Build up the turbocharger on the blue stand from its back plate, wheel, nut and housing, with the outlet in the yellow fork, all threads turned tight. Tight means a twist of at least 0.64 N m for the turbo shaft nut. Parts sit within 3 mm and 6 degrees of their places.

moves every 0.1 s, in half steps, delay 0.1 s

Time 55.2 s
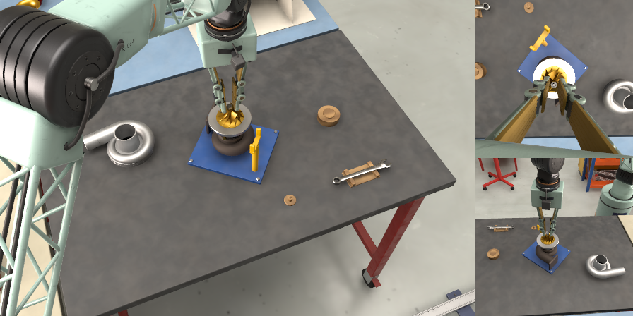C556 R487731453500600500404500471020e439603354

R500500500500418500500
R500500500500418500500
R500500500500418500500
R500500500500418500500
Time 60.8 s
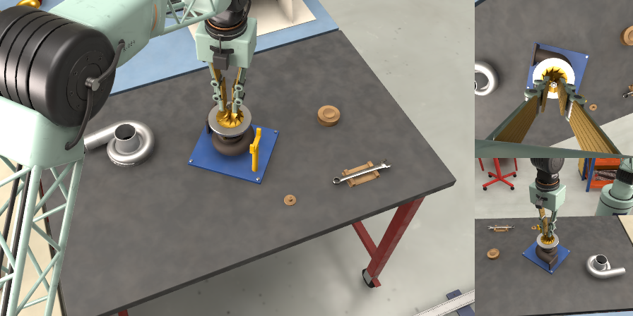C556 R487731453500600500597500477020e439603355

hold
R500500500500466500500
R500500500500430500500
R500500500500416500500
R500500500500416500500
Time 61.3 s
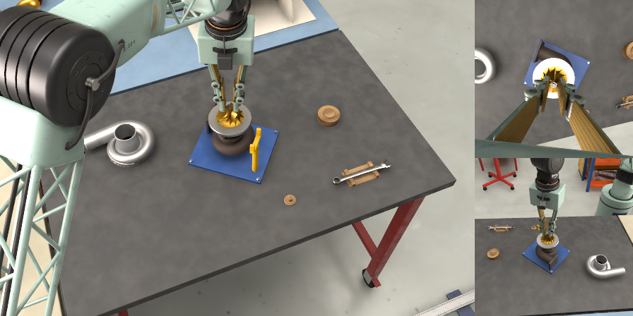C556 R487731453500600500600500502020e439603355

R500500500500418500500
R500500500500418500500
R500500500500418500500
R500500500500418500500
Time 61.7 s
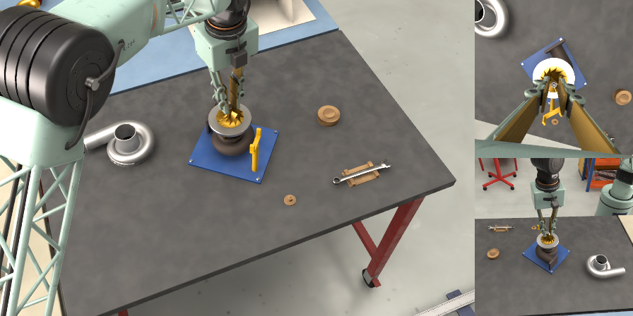C556 R487731453500600500575500566020e439603355

R500500500500418500500
R500500500500418500500
R500500500500418500500
R500500500500418500500
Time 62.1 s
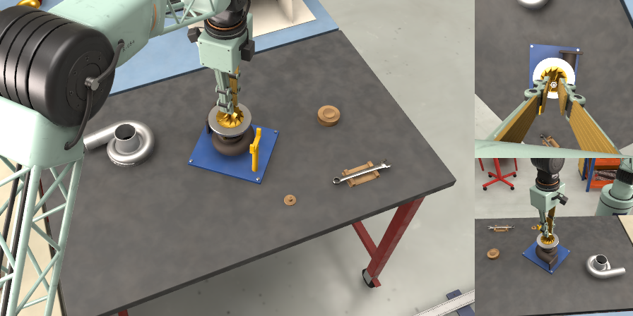C556 R487731453500600500530500595020e439603355

R500500500500418500500
R500500500500418500500
R500500500500418500500
R500498500500418500500
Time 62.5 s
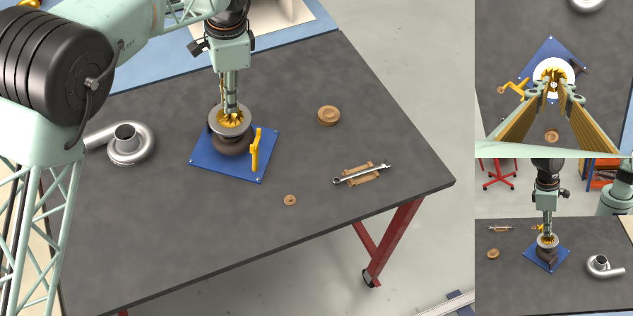C556 R487731453500600500469500595020e439603354

R500498500500418500500
R500500500500418500500
R500502500500418500500
R500500500500418500500
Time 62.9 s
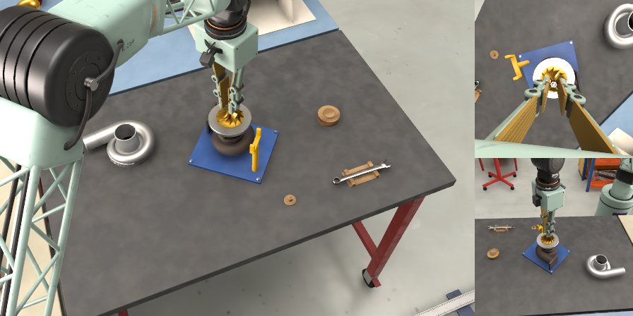C556 R487731453500600500419500559020e439603354

R500500500500418500500
R500500500500418500500
R500500500500418500500
R500500500500418500500
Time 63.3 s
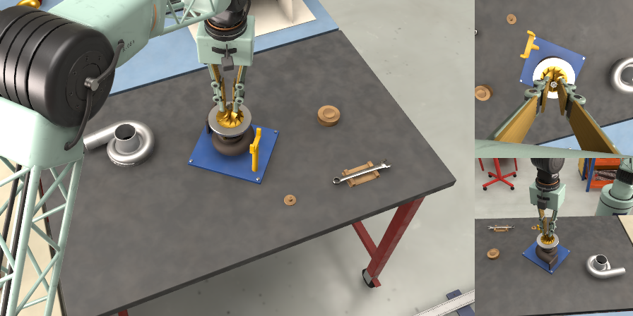C556 R487731453500600500400500501020e439603354

R500500500500418500500
R500500500500418498500
R500500500500418498500
R500500500500418500500
